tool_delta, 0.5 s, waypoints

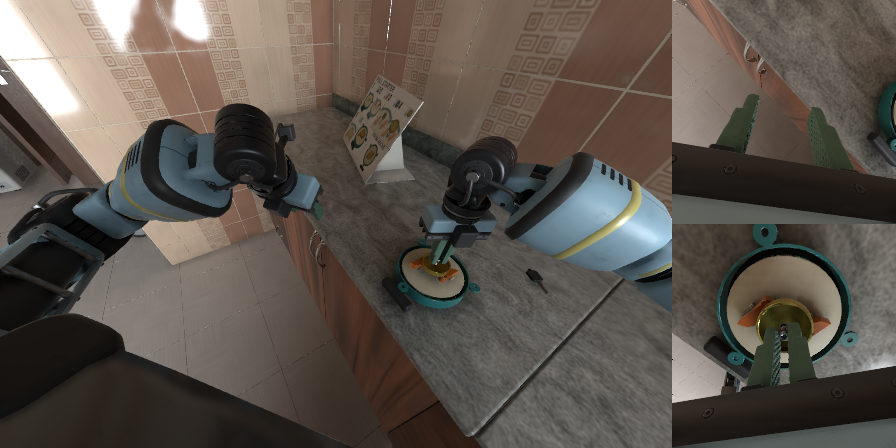R 215 369 297, 0 100 -1, 100 0 2, 10. L -62 294 360, 23 86 47, 91 -1 -42, 49. Base. Head 17 43. Camera 447, 0 68 73, 100 0 0

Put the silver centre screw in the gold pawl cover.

R500500510500500500490 L500500500 B500500500 E501500
